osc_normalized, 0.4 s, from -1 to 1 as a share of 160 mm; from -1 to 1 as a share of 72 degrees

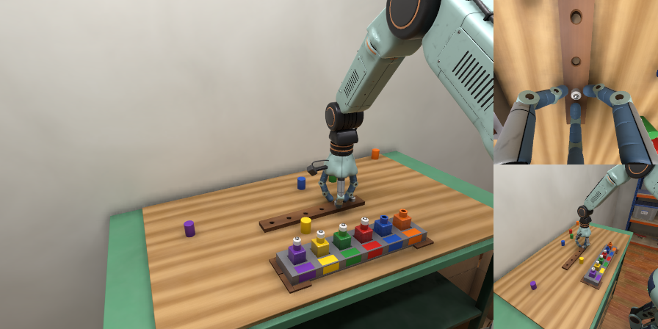R 544 -75 892, 1 -1 -100, 88 -48 2, 28, tips 0 -22 146, 19 11 146, -19 10 146. Base. Camera -115 401 1376, 87 -27 -42, -33 -94 -6

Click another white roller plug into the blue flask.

[0.001, 0.000, -0.011, 0.000, 0.000, 0.000, 0.68, 0.000, 0.020, 0.000, -0.025, -0.014, -0.001, 0.025, -0.013, 0.000, 0.000, 0.000, 0.000]
